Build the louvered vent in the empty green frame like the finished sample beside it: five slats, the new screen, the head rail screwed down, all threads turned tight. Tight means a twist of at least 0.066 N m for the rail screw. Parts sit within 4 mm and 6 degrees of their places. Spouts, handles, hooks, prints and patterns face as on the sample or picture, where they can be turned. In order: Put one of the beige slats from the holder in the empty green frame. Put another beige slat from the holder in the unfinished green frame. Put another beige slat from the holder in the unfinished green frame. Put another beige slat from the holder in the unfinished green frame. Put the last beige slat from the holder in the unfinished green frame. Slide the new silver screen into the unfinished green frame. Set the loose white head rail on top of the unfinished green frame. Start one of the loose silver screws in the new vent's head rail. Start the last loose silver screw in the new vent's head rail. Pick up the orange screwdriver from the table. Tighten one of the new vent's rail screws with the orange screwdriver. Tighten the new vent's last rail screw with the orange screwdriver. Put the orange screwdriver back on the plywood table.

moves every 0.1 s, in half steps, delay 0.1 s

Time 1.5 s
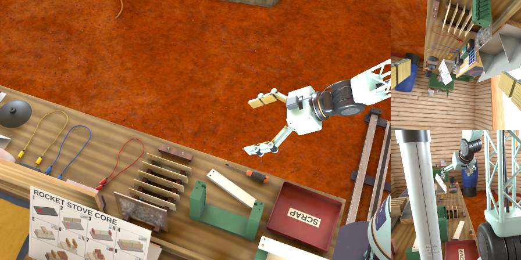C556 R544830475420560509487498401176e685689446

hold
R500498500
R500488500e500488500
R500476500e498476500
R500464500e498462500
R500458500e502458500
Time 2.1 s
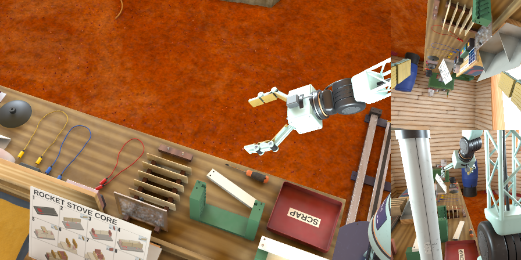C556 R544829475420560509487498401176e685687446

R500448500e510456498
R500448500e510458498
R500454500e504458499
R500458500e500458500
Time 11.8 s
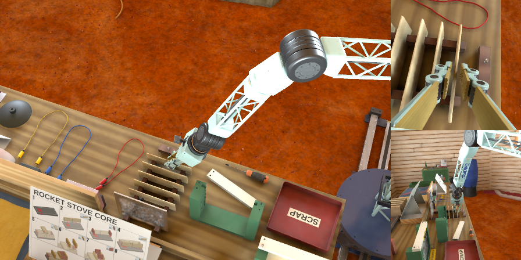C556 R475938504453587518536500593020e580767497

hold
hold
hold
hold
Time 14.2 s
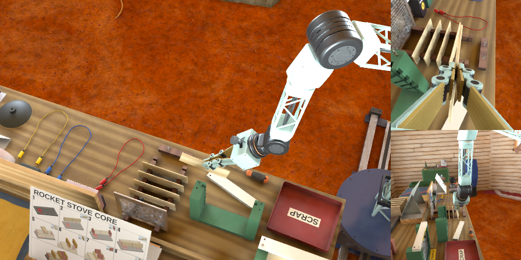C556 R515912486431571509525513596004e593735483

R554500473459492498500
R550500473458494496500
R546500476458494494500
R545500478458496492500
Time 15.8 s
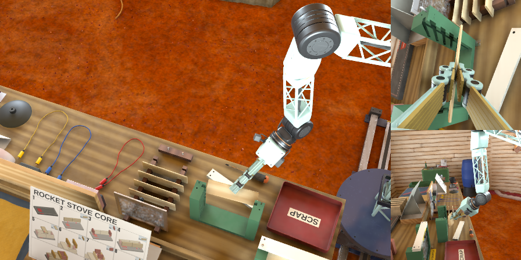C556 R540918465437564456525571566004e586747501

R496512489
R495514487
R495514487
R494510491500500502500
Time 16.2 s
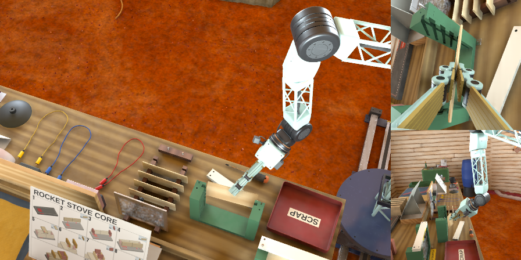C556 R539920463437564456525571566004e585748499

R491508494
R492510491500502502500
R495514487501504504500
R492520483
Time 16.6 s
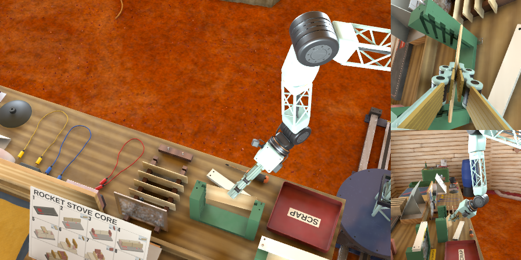C556 R538922461436563456525571566004e585751497

R490522482502502500500
R490520482502502502500
R492520479503506505500
R490530471
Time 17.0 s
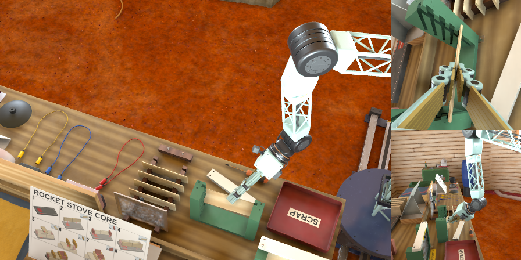C556 R537926457434562458524571567004e584756491

R486538464
R486538464
R486540464500500500500
R490530473
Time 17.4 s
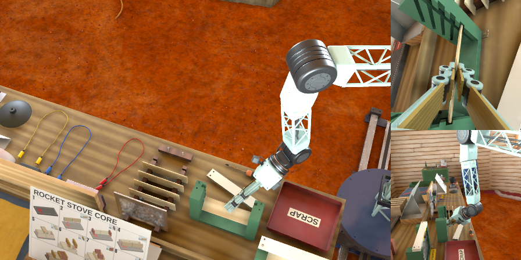C556 R535934450432561460524571567004e583764482

R494518483
R496508493
hold
hold
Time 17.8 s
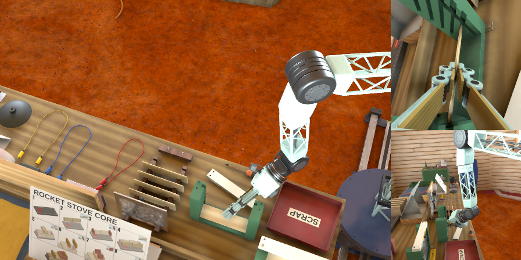C556 R533938446431561460524571566004e583769478

hold
R502500500500500500510
R500500500500500500506
hold
hold
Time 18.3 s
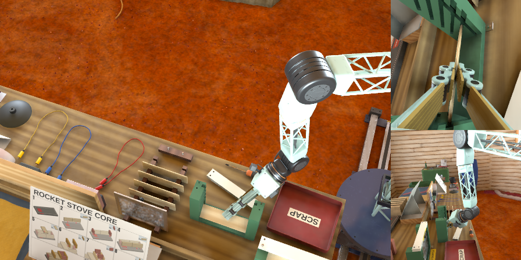C556 R534938446431561460524571566004e583769478

hold
hold
R522472528500500500508
R542442557
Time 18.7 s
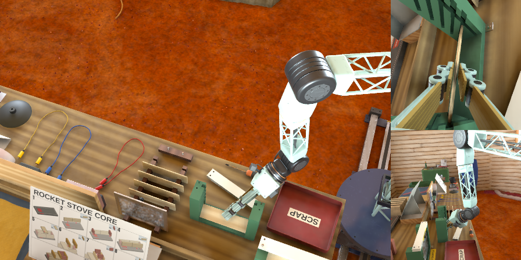C556 R534938446431561460524571567012e583769478

R548424574502500500500
R533432573504500497500
R492446569511500494500
R449460570521500492500
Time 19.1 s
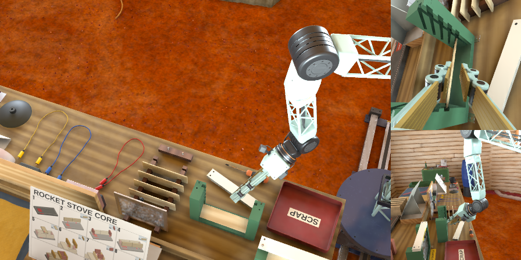C556 R542924461432563463526569568020e584755489

R418478560528500488500
R405486552530500488500
R400490547530502488500
R398492548532502487500
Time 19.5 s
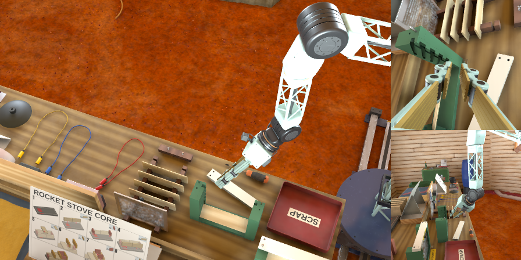C556 R525919473437573474529553580020e588741497

R398492548532504487500
R401490545532504487500
R416494536527504490500
R430494527523502493500
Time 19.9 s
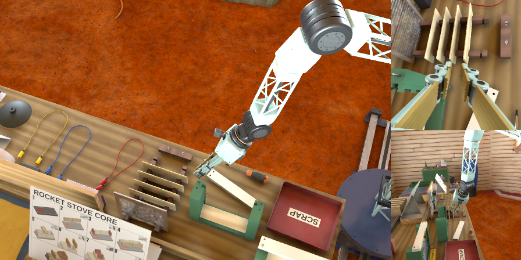C556 R504918483444582490533533588020e590737497

R443498522520502496500
R452500516516502497500
R460500512514502499500
R466500511512502500500
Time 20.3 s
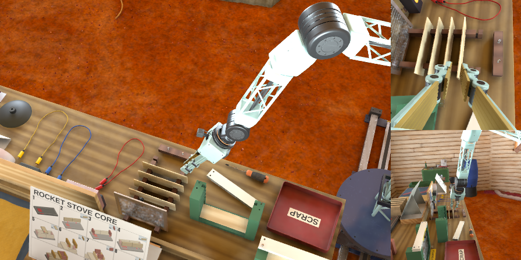C556 R492918488447585500535521591020e589740495

R471502510510502498500
R473502510508500498500
R473502508508500500500
R473502508508500500500
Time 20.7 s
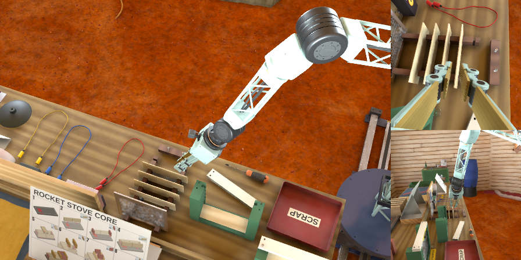C556 R486918490449586506535515593020e588743494

R473502506508502498500
R471500508508502498500
R469502508510500498500
R465506509510500498500
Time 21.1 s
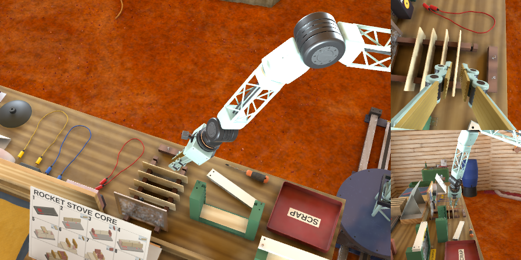C556 R480918491450586511536509593020e587746493

R463518508509500496500
R461536508511500496500
R467546507510500498500
R480534504
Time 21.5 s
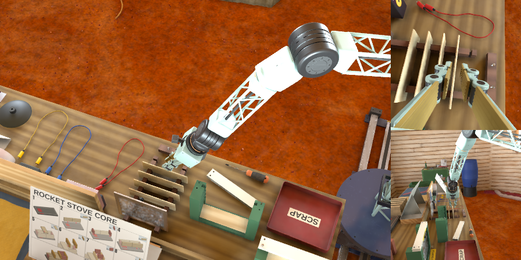C556 R473924493454587517536501593020e584755491

R492512502
hold
hold
hold
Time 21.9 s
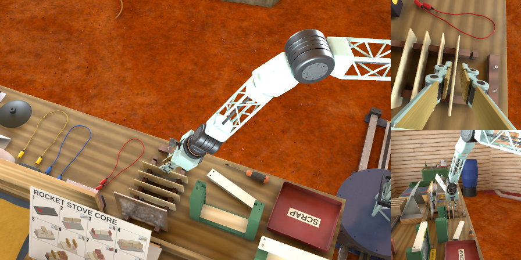C556 R472927493453586518536500593020e583761490

hold
R500522500
R500544500
R498556500
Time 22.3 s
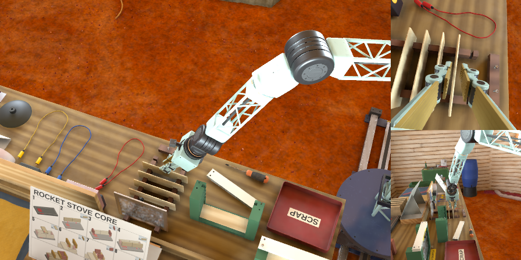C556 R472930493453586518536500593020e582762490

R498548498
R500528500500500502500
hold
R498500500
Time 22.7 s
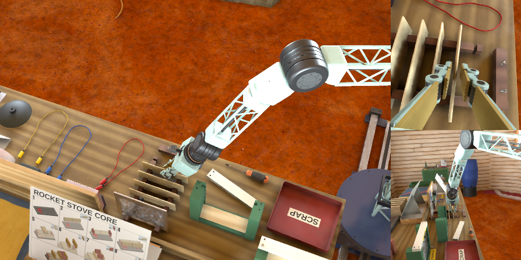C556 R471938493453586518536500593020e580770490

hold
hold
hold
R502498500500500500480
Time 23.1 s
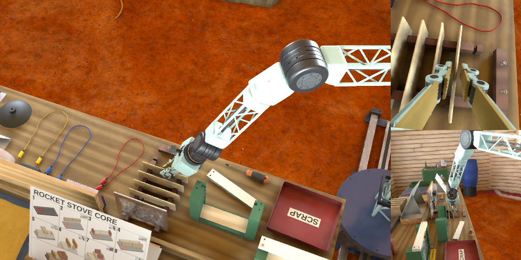C556 R471938493453586518536500593020e580770490

hold
R500500500
hold
hold
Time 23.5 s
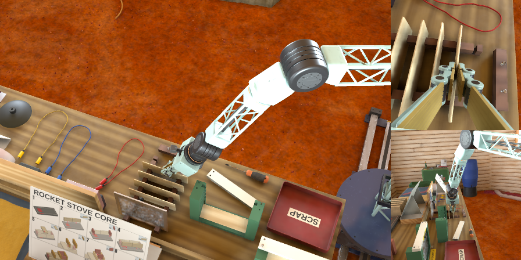C556 R471938493452586518536500593005e580770490

hold
hold
hold
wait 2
R500454500
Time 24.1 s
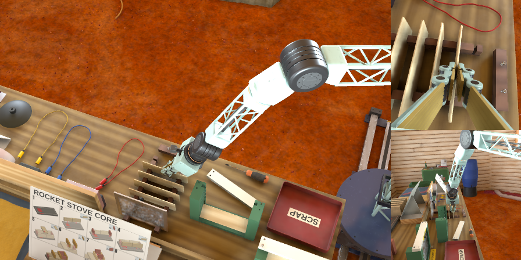C556 R471938493452586518536500593004e580770490

R502408500
R520388500502500500500
R537410501504502501500
R549448502509504504500
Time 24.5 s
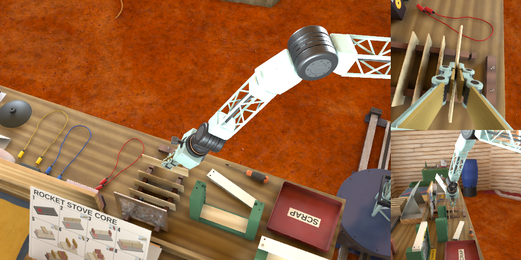C556 R473921493451585518535500594004e584757490

R558470504515504505500
R560486502518502507500
R561490500516500507500
R565488497512500510500
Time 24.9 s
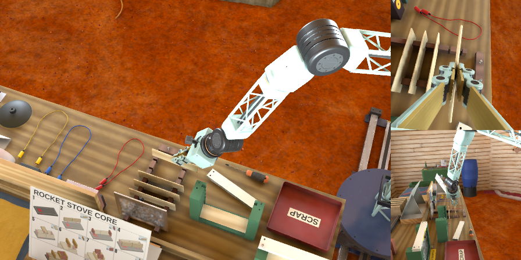C556 R485915494447581526536494593004e588746485

R566488494508498511500
R565490490502496512500
R567490486499494513500
R565490480490492512500
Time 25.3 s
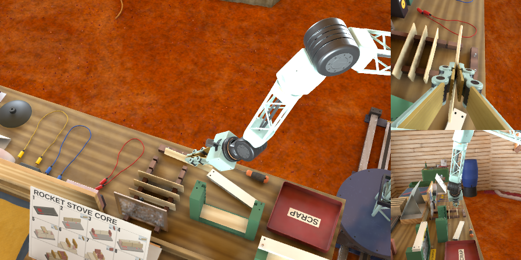C556 R499912492439574527534494594004e592740480

R566488474484490511500
R568488472478488511500
R567490470469488508500
R565490470462490506500
